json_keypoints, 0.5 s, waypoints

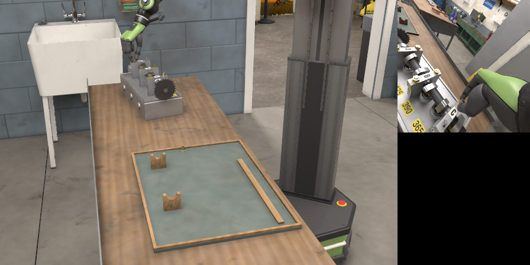R 372 -665 1019, 1 0 -100, 93 -37 1, 2, tips 15 35 124, 17 58 126, 7 45 70, -10 42 62. Base. Camera 1962 347 1562, -82 -37 -43, -41 91 -1
{"arm": {"points": [371.2, -665.4, 1138.6, 362.5, -661.2, 1018.5, 382.4, -669.2, 1018.7], "thumb": [14.9, 35.2, 124.2], "index": [16.7, 58.5, 125.7], "middle": [6.7, 45.0, 69.5], "ring": [-9.8, 42.1, 61.6]}, "base": [0.0, 0.0, 0.000]}

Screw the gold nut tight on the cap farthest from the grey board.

{"arm": {"points": [370.7, -665.0, 1139.0, 359.3, -659.8, 1018.9, 384.3, -669.9, 1019.1], "thumb": [8.4, 32.2, 124.2], "index": [22.9, 61.5, 125.7], "middle": [6.7, 44.9, 68.6], "ring": [-9.8, 42.1, 61.7]}}
